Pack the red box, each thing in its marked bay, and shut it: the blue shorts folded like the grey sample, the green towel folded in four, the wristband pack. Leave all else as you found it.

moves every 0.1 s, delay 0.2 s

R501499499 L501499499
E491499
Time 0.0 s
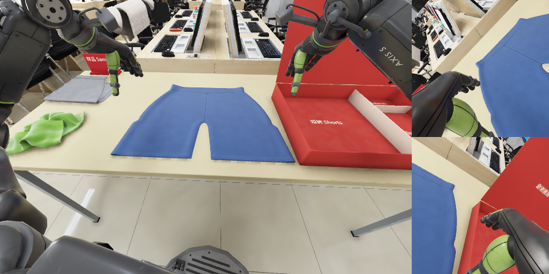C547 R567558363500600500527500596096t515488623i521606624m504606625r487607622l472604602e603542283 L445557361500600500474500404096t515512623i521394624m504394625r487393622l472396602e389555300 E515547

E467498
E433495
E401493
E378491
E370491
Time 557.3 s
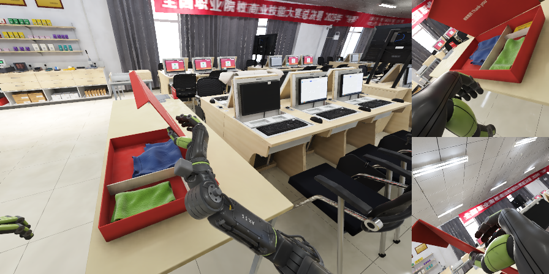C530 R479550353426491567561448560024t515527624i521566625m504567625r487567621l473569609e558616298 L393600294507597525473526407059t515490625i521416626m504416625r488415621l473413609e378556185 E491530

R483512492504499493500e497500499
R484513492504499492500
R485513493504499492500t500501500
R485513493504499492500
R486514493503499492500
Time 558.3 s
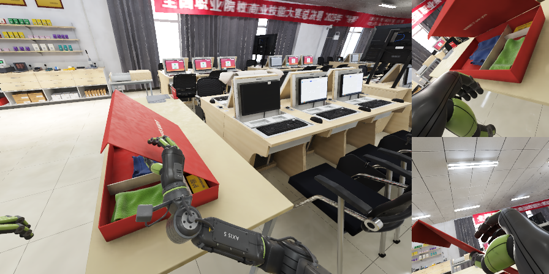C530 R460566345424504564540424552024t515527624i521566625m504567625r487567621l473569609e556617297 L394600294507596525473526407059t515490625i521416626m504416625r488415621l473413609e378556185 E491530

R488517494503498492500
R489517494503499492500
R489518495503499492500
R490518495504499492500e500498502
R491518496504499492500
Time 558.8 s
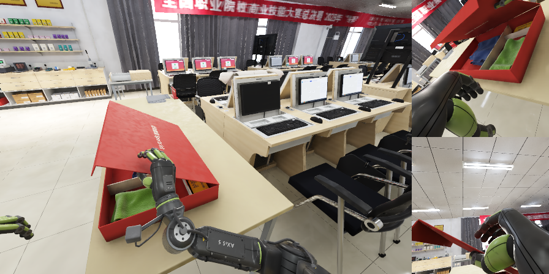C530 R453576342424511564526416547024t515527624i521566625m504567625r487567621l473569609e555618296 L394600294507597525473526407059t515490625i521416626m504416625r488415621l473413609e378556185 E491530

R491519496503499492500t500501500
R491520496503499492500
R492520496503499492500
R493519497503499492500
R494519497503498492500e501498502
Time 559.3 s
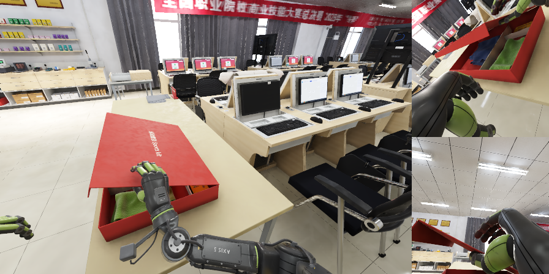C530 R448586340425518563514410542024t515527624i521566625m504567625r487567621l473569609e555618296 L394600294507596525473526407059t515490625i521416626m504416625r488415621l473413609e378556185 E491530

R495517497503499492500e501498503
R496515498503499494500e500499502
R498511499502499496500
R499507500501500497500
R500503500500500498500
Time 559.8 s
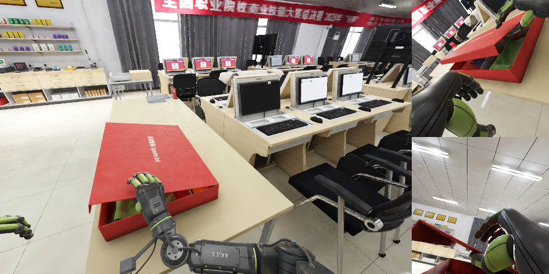C530 R444597338426525563500407536024t515527624i521566625m504567625r487567621l473569609e556618296 L394600294507597525473526407059t515490625i521416626m504416625r488415621l473413609e378556185 E491530

hold
Rt500502500
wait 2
R501500500500500499500
R500502500501499498500
R499504499501498496500t500501500
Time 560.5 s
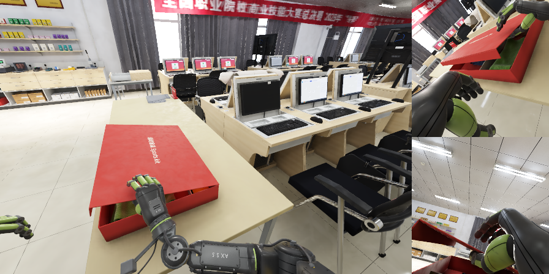C530 R444599338427526563497407536024t515528625i521566625m504567625r487567621l473569609e556618296 L394600294507596525473526407059t515490625i521416626m504416625r488415621l473413609e378556185 E491530

R499506499501498495500
R499507499501499495500
R499507499501499495500
R499507499500499494500
R500507498500499494500
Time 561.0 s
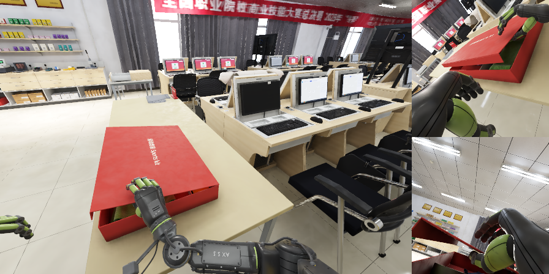C530 R443602337428530562490406534024t515528625i521566625m504567625r487567621l473569609e557617297 L394600294507596525473526407059t515490625i521416626m504416625r488415621l473413609e378556185 E491530

R500507497501499494500
R500508497501500495500
R501506497500500496500
R501504497
R501501498500500499500t499500499
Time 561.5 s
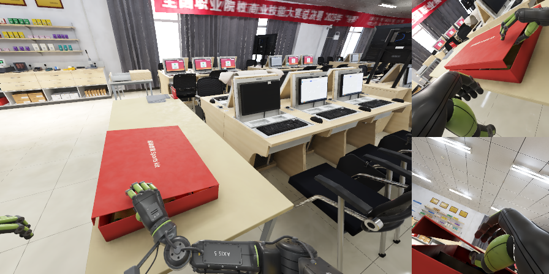C530 R442607336431537562479408532024t515528625i521566625m504567625r487567621l473569609e558616297 L394600294507597525473526407059t515490625i521416626m504416625r488415621l473413609e378556185 E491530

R501500499500500499500
hold
Rt500501500
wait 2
R501499499
R501500498t500502500
R502500497t501502500
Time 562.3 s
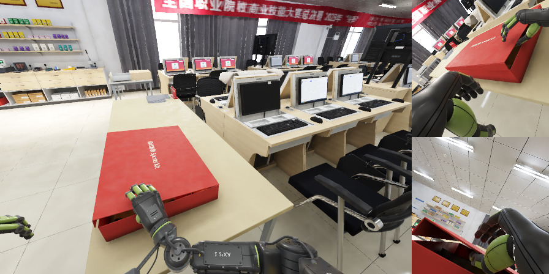C530 R442608336431539562477408532025t515527624i521566625m504567625r487567621l473569609e558616297 L394600294507597525473526407059t515490625i521416626m504416625r488415621l473413609e378556185 E491530

R502500497500500499500
R502500497
R502501497501500499500
R502501497e501497502
R502500497500500499500e501497503
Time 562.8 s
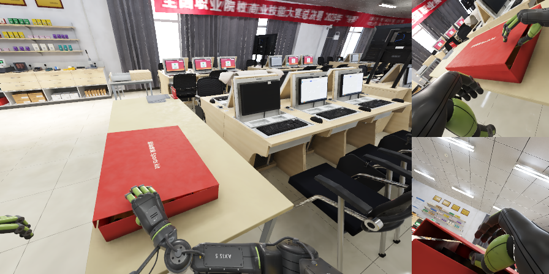C530 R443609334432540562476408532024t515527624i521566625m504567625r487567621l473569609e558617297 L394600294507597525473526407059t515490625i521416626m504416625r488415621l473413609e378556185 E491530

R502500497t500502500
R502501497500499499500
R502500497
R503499497500500499500
R503499496
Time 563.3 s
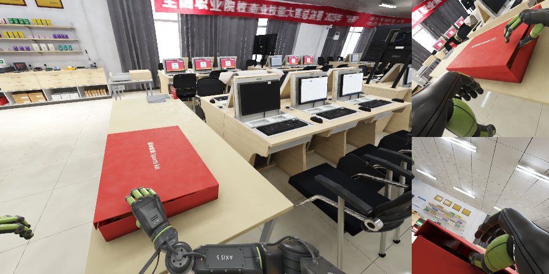C530 R443610333432540561474409531024t515527625i521566625m504567625r487567621l473569609e559616297 L394600294507597525473526407059t515490625i521416626m504416625r488415621l473413609e378556185 E491530

R503500496500500499500t500502499
R502500497
R502499497499500499500
R503499497
R503500497500500499500
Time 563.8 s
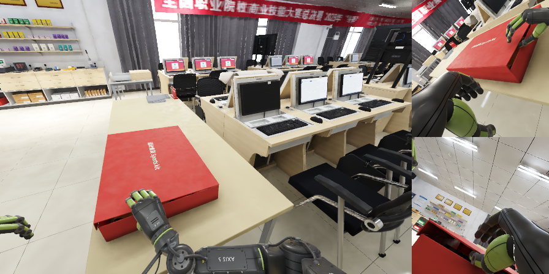C530 R444610331433541561473409532024t515527624i521566625m504567625r487567621l473569609e560616297 L394600294507597525473526407059t515490625i521416626m504416625r488415621l473413609e378556185 E491530

R503501497500500499500
R502501498500500499500
R502500498499500499500
R502500498499500499500
R502500498500500499500
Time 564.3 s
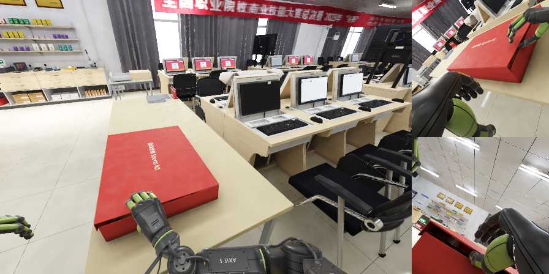C530 R445611330434543561471410532024t515527624i521566625m504567625r487567621l473569609e561617297 L394600294507597525473526407059t515490625i521416626m504416625r488415621l473413609e378556185 E491530

R502501498500500499500
R502501499500500498500
R502502499t500501500
R501502499500500499500
R501502499499500499500
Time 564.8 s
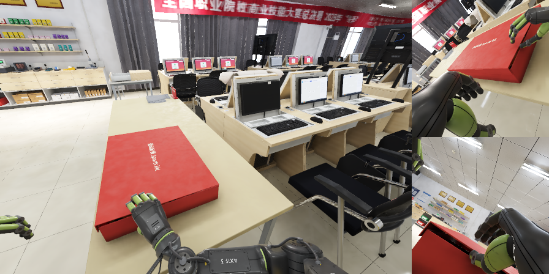C530 R445612329435545561469411533023t515528624i521566625m504567625r487567621l473569609e561616297 L394600294507596525473526407059t515490625i521416626m504416625r488415621l473413609e378556185 E491530

R501502500t499498501
R501502500500500499500
R501502499t500496501
R501502499500500499500t499494501
R501503499499500498500t500493501
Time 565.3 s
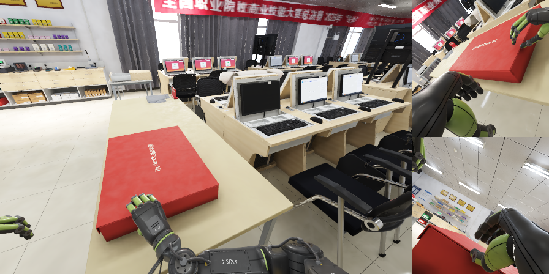C530 R446613329436547561467411533019t515532624i521566625m504567625r487567621l473569609e562616297 L393600294507596525473526407059t515490625i521416626m504416625r488415621l473413609e378556185 E491530

Rt500497500
R501500499
Rt500501500
Rt500501500
hold
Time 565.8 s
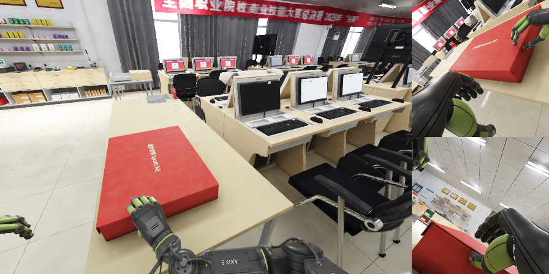C530 R446614328437548560465412534025t515526624i521566625m504567625r487567621l473569609e562616297 L393600294507596525473526407059t515490625i521416626m504416625r488415621l473413609e378556185 E491530

hold
R503497496500500499500t500499500i500502500m500502500r500502500l500502500 Lt500502500i500498500m500498500r500499500l500498500
R506495492499500498500t500495500i500506500m500506500r500506500l500506500 Lt500506500i500494500m500494500r500495500l500495499
R510491488498500497500e505495504
R513488485497501497500t500495500i500505500m500505500r500505500l500505500e506494505 Lt500506500i500494500m500494500r500494500
R515485485496501496500t500493500i500506500m500506500r500506500l500506500 Lt500505500i500496500m500496500r500495500l500498499
R516482485495501496500 Lt500506500i500495500m500495500r500494500l500496499
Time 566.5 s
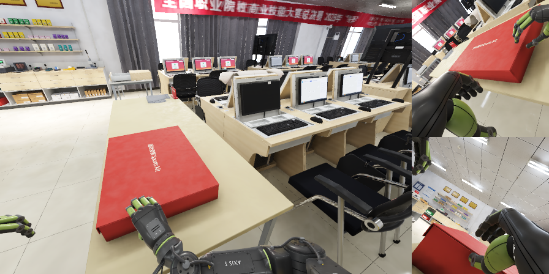C530 R448612325438551560463414535033t515523624i521571625m504571625r487572621l473574609e564616297 L394600294507596525473526407068t515495625i521411626m504411625r488411622l473409608e378556185 E491530

R519480488495501495500t500491500i500509500m500509500r500509500l500508500 Ll500497499
R522480491495501495500t500495500i500505500m500504500r500504500l500504500 Lt500504500i500495500m500495500r500496500l500496499
R524478494496501495500t500490500i500510500m500509500r500510500l500507500 Ll500497499
R525477496496502495500t500495500i500504500m500504500r500504500l500504500e510483512 Lt500504500i500496500m500495500r500496500l499496498
R526477498495501496500t500489500i500510500m500511500r500511500l499510498e511481511
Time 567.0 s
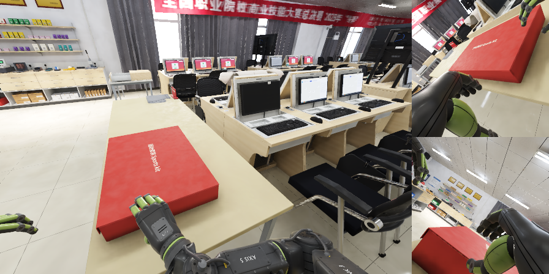C530 R456605318443560557458420542050t515514625i521580625m504580625r487580621l473583609e568611301 L393600294507596525473526407081t515502625i521405626m504405625r488404622l473405607e378556185 E491530

R526478499495501496500t500495500i500504500m500505500r500504500l500503499e512481510 Lt500504499i500496500m500496500r500496500l499496498
R526479500495501495500t500489500i500511500m500511500r500511500l500509497e512480510 Lr500497500
R526480501496501495500t500494500i500506500m500505500r500505500l500505498e513479509 Lt500504499i500497499m500496500r500496500l500497498
R521484502497501497500t500490499i500510500m500510500r500510500l500509496e512483507
R511492502
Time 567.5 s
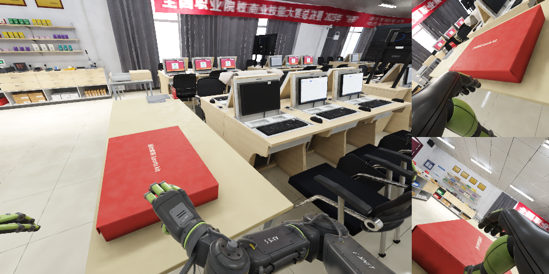C530 R471592316451570552452429551075t515502625i521592626m504592625r487592622l473592608e575602306 L393600294507596525473526407094t515508624i521398625m504398625r488398622l472399604e378556185 E491530

R503498501l500504498 Ll500499500
hold
hold
hold
hold
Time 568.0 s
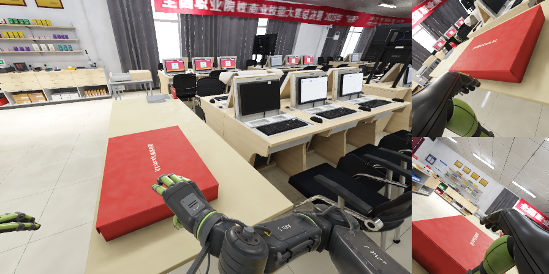C530 R477588317453573550450431553094t515492624i521602625m504602625r487602622l473602604e578597308 L393599294507596525473526407096t515511623i521396625m504396625r488395622l472396603e378556185 E491530

hold
hold
L502499501
hold
hold
L501499500
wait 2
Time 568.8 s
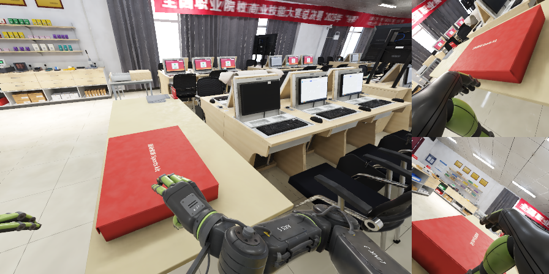C530 R477588317453573550450431553095t515492624i521602625m504602625r487602622l472602604e578597308 L394599294507597525473526407096t515511623i521396625m504396625r488395622l472397603e378556185 E491530

hold
hold
hold
hold
hold
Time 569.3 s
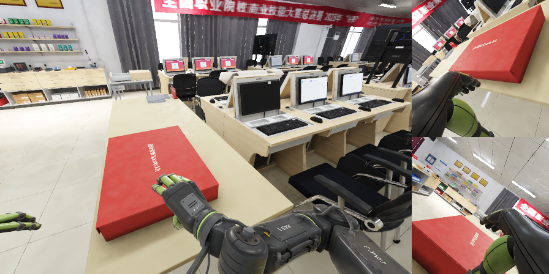C530 R477588317453573550450431553095t515492624i521602625m504602625r487602622l472602604e578597308 L394599294507596525473526407096t515511623i521396625m504396625r488395622l472397603e378556185 E491530

done
